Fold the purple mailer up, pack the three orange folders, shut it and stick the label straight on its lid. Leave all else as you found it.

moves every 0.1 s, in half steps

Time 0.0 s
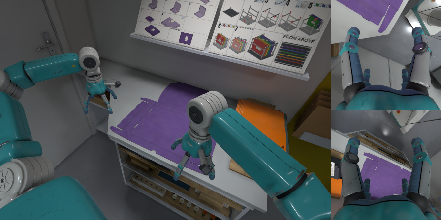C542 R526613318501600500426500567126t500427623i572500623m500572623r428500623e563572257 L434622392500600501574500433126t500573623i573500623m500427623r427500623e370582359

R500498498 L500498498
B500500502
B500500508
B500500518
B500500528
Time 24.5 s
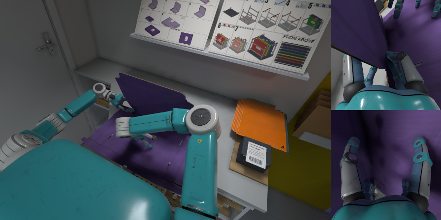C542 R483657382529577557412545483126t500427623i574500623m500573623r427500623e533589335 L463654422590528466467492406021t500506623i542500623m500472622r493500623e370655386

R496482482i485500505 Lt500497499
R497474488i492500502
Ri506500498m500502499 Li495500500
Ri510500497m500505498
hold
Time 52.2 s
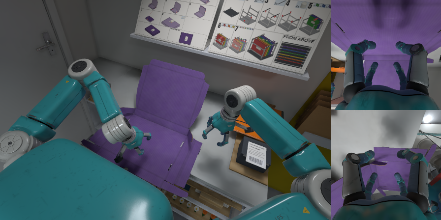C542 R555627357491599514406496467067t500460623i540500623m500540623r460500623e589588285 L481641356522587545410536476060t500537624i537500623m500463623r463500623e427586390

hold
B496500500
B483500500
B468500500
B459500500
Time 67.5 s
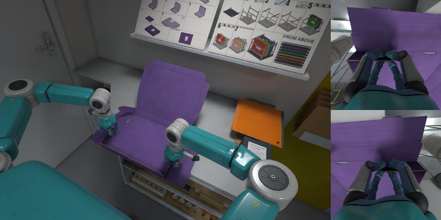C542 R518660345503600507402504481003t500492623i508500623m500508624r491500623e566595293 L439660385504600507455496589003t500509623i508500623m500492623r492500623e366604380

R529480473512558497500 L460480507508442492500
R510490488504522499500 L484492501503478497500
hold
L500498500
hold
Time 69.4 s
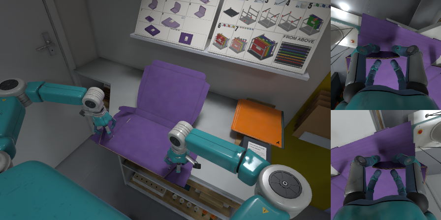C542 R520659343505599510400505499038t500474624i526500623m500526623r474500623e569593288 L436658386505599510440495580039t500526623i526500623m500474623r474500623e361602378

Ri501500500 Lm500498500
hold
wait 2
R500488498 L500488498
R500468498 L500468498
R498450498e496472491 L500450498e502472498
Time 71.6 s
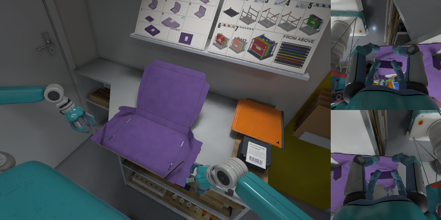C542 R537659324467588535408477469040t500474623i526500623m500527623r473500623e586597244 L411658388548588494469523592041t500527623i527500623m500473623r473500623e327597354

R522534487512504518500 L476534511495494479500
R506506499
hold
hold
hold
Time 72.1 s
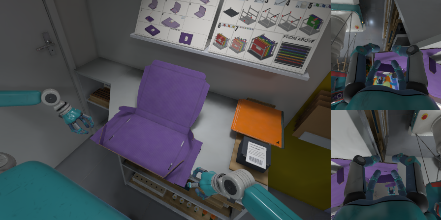C542 R539661324463585538409474469040t500474623i526500623m500527623r473500623e586599238 L410660389553585494469525592041t500527623i527500623m500473623r473500623e325597351

R496516501 L500516498
R496534501 L500536498
R496542501 L500544498
R496538501 L502538500
R492522502502500500500 L505522497500500500500
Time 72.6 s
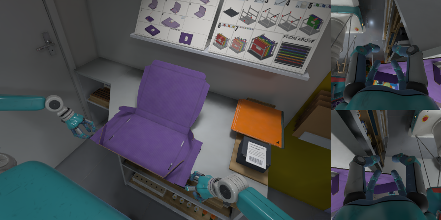C542 R538670324463585538409474469040t500474623i526500623m500527623r473500623e587603241 L410669389552585494469525592041t500527623i527500623m500473623r473500623e325600353

R489504505 L511506494
R485498505 L512498491
R485496507 L512496491
R485492507 L514492491m500497501r500500501
R485486505m500505502 L515486493m500495502
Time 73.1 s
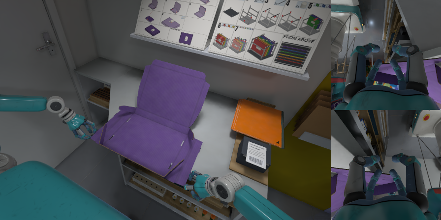C542 R536671325464585538408475469035t500474623i526500623m500522621r476500622e587603243 L412670388552585494469525592035t500527623i527500623m500478621r477500621e326601354

R487480505m500507503 L512482491m500493503r496500502
R489478505m500508503r495500502 L510478492m500488504r494500502
R487472505498500502500m500509503r494500502 L512472491498502498500m500486505r493500502
R486466503497500503500m500510503r493500502 L515468493496502501500m500483505
R481462506492498500500m500511503r492500502 L518464490495502507500m500482505r492500503
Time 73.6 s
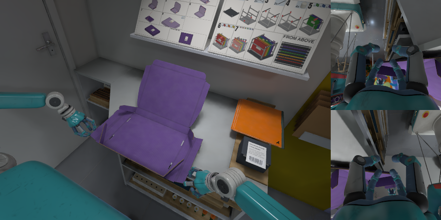C542 R535664326463585537408473470035t500473623i526500623m500522622r477500622e586601243 L413663387551586493469526591031t500527623i527500623m500482620r477500622e326599353

R475462509487496497500m500512503r491500503 L522462487494502511500m500480505r491500503e521494520
R470462515485494495500m500513503 L528462486495504515500m500478505r490500503
R465464520485494495500m500513503r490500503 L535464484496506517500m500476505r489500503
R465468526487492495500m500514503r489500504e487484564 L542470487495508515500m500475505r488500504
R466472534489492494500m500514503 L548472494497510513500m500474505r487500504
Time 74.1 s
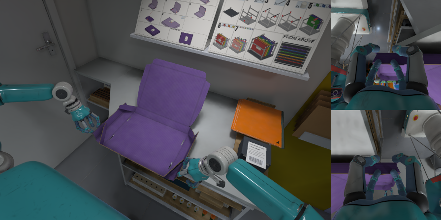C542 R528655330466591524409474468040t500474623i526500623m500527623r472500624e585598255 L421654385539591488470525592042t500527623i527500623m500472624r471500624e333599360

R471474545489492494500m500513502r492500502 L556474504496508511500m500478503r490500503
R472476551489492494500m500510502 L559476509496508511500m500486501r501500499
R474480557491494496500r498500500 L560482513498504511500m500492500r506500498
R476484560495498495500m500504501r500500499 L561484517502500508500m500497500r507500498
R480490558496500493500m500502500r502500499 L560490520504500507500m500501500
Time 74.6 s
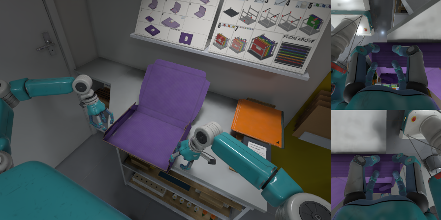C542 R522650345470594514409476466047t500473623i526500623m500533625r467500625e578596274 L436649388530594485472524593053t500527623i527500623m500461625r471500624e349602373

R481496555495500489500m500501500r505500499 L556498521506500509500m500503500
R485502552495502487500m500499500r505500499 L551504519507500513500m500505500e569494526
R488506546495502489500m500499500 L543506517507500513500m500506500e560494520
R493504526496500493500m500499500 L526504509m500506500
R496502509 Lm500505500
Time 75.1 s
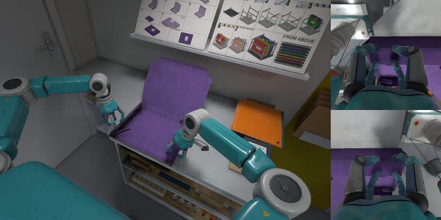C542 R520651355478597511407482467043t500473623i526500623m500529623r472500624e570596288 L446650393522597489471518594045t500527623i527500623m500469624r473500623e364601379

Rm500500501 Lm500504500
Rm500500501r501500500 Lm500503500
Rm500500501 L500500500
Rm500500501 Lm500502500
Rm500500501
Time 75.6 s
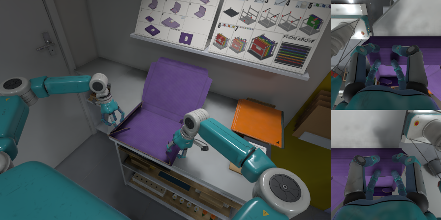C542 R520651355478597511407483467040t500473623i526500623m500527623r473500623e570596288 L446650393522597489470517594040t500527623i527500623m500474624r474500623e365601379

Lm500500499
hold
hold
Rm500501500 Lm500499500
Rr499500499
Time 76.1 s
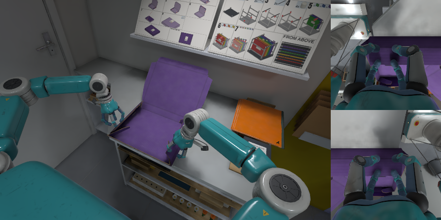C542 R520651355478597511407483467039t500473623i526500623m500526623r474500623e570596288 L446650393522597489470517594039t500527623i527500623m500474623r475500623e364601379

Lr498500501
hold
Rm500502501r499500500 Lm500499501r497500501
R502498498t500496500i504500500m500506501r496500501 L496500499t500504500i504500500m500494501r493500501
R518496488503500505500t500492500i508500500m500512501r490500501e517498476 L479496505497500495500t500508500i508500500m500488501r487500501
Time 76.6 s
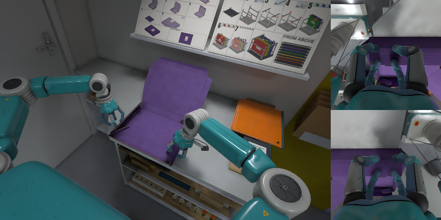C542 R520651355478597511407482467042t500472623i528500623m500527623r473500622e570596288 L445650393522597489470518594042t500529623i528500623m500473623r473500623e364601379

R536492476507500513500m500514501r489500501e534504452 L457492511493500487500m500487500r486500501
R545494470507500515500m500513500r490500501e537510445 L450496515493500485500m500488500r487500500
R547502471507500513500m500510500r495500500 L449502521493500487500r490500500
R549508479506500511500r499500500 L455508528494500489500m500500499
R550514487505500511500r502500500 L460514531495500489500m500503500r496500500
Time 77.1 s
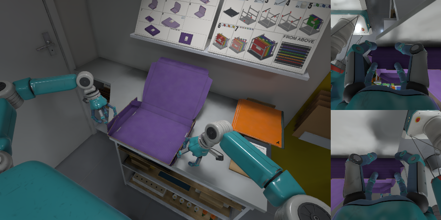C542 R533652349466592517410473465061t500466623i534500623m500540623r463500623e579599274 L433651399534592483473527592060t500535623i534500623m500461623r460500623e351603374

R552518495505500511500m500501500 L465518538496500491500m500504500r499500500
R547514500504500507500m500498500 L470518539494500491500r501500500
R521466502499502494500m500495500 L483512524m500502500r505500500
R482414502493500479500m500494500e478440523 L493502508500500498500r506500500
R431412505493500469500
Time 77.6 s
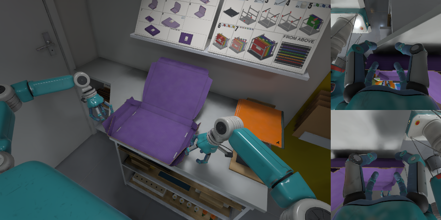C542 R537643349471594516409478466058t500466623i534500623m500537623r465500623e579597272 L428655406539590480475531592057t500535623i534500623m500465623r463500623e349607373

R393446507495502466500 L498498498
R377472509497502466500 Lr502500500
R371484510497502468500e419452587
R372500514500502473500e409462588
R378520514503502477500e405476580
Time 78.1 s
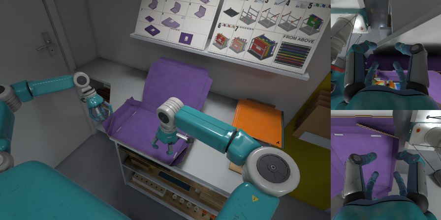C542 R504640352500599515405505468056t500466623i534500623m500535623r465500623e560583294 L428655406539590480475531592057t500535623i534500623m500465623r465500623e349607373

R403552513502502483500
R430576509502502489500
R466558503
hold
R500500498
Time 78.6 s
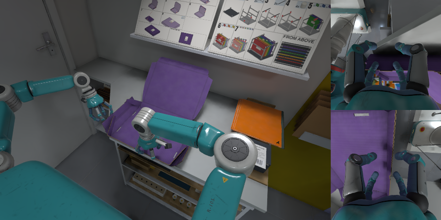C542 R491652354508599516406512469056t500466623i534500623m500535623r465500623e546586306 L428655406539590480475531592057t500535623i534500623m500465623r465500623e349607373

hold
hold
R500496498
R497506495t500505500i495500500m500495500r505500500
R490530490
R488546492t500505500i495500500m500495500r505500500
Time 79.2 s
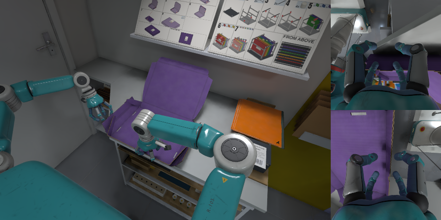C542 R491655353507599516406512469050t500469623i532500623m500532623r468500623e546588306 L428655406539590480475531592057t500535623i534500623m500465623r465500623e349607373

R497544503t500505500i495500500m500495500r505500500
R503532505t500505500i495500500m500495500r505500500
R503514503t500505500i495500500m500495500r505500500
Rt500505500i495500500m500494500r505500500
Rt500505500i495500500m500494500r505500500
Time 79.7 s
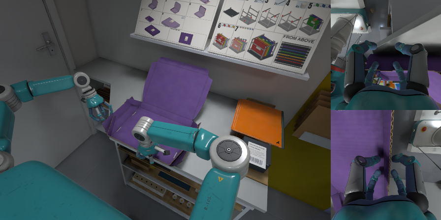C542 R490663354507599516406512469036t500476623i525500623m500526623r474500623e546592308 L428655406539590480475531592057t500535623i534500623m500465623r465500623e349607373

Rt500505500i495500500m500494500r505500500
Rt500505500i495500500m500494500r506500500
Rt500505500i495500500m500494500r506500500
Rt500505500i495500500m500494500r506500500
Rt500505500i495500500m500494500r506500500
